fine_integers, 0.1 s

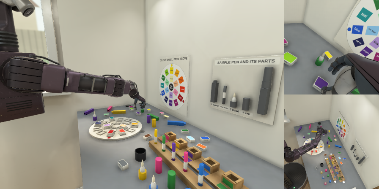R 701 -17 55, 6 18 -98, 95 -30 0, 36, tips 12 14 104, 20 63 105, 5 63 105, -8 34 56, -18 33 50. Base. Camera -32 -690 349, 74 65 -19, 66 -75 -1
70067,-1748,5469,-24375,-17811,-2319,3639,1224,1445,10425,1958,6342,10482,522,6345,10496,-806,3375,5567,-1808,3281,5024,0,0,0

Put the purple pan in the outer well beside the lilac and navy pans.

70076,-1666,5219,-24388,-17834,-2323,3636,1229,1452,10426,1955,6346,10480,516,6436,10493,-806,3377,5579,-1794,3281,5028,1,9,0
